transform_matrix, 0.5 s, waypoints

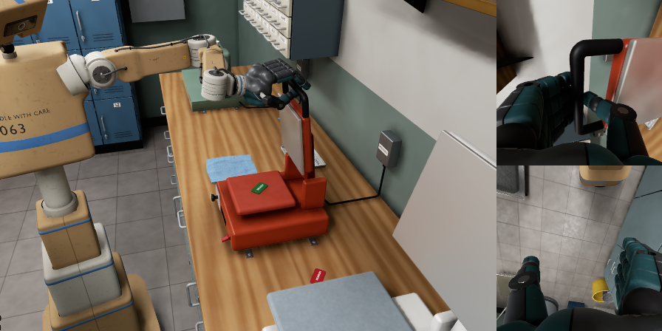R 661 -242 214, 0 0 -100, 0 100 0, 156, tips 0 -96 181, 43 93 184, 14 93 184, -14 93 184, -43 93 184. L 397 776 514, 7 98 -17, -4 -17 -98, 10, tips 0 18 178, 43 -18 183, 14 -18 183, -14 -18 183, -43 -18 183. Camera 1400 131 1002, -75 36 -55, 44 90 -1
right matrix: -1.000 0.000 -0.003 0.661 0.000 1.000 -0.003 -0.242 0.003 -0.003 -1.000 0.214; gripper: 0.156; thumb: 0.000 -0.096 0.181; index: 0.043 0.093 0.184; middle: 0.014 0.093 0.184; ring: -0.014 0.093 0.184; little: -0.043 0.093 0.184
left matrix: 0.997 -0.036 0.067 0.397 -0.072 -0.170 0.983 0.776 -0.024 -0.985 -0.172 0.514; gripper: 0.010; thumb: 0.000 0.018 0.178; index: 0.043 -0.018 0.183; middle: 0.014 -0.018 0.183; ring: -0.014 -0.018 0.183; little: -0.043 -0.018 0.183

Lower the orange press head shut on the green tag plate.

right matrix: -1.000 0.000 -0.002 0.662 0.000 1.000 -0.002 -0.242 0.002 -0.002 -1.000 0.214
left matrix: 0.977 0.029 0.210 0.380 -0.212 0.082 0.974 0.684 0.011 -0.996 0.086 0.483; gripper: 0.002; thumb: 0.000 0.017 0.179; index: 0.043 -0.016 0.182; middle: 0.014 -0.016 0.182; ring: -0.014 -0.016 0.182; little: -0.043 -0.016 0.182
